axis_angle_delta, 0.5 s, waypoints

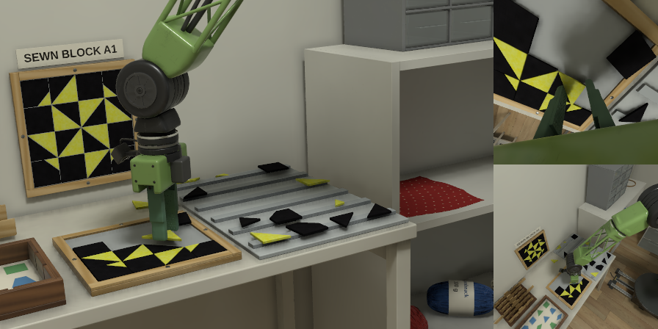R 920 177 25, 0 0 -100, 20 -98 0, 34. Base. Camera 241 1071 442, 49 -83 -27, -87 -49 -5

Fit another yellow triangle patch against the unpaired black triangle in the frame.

position: 0.0 0.0 -0.9; gripper: 2.9
base: 0.0 0.0 0.0
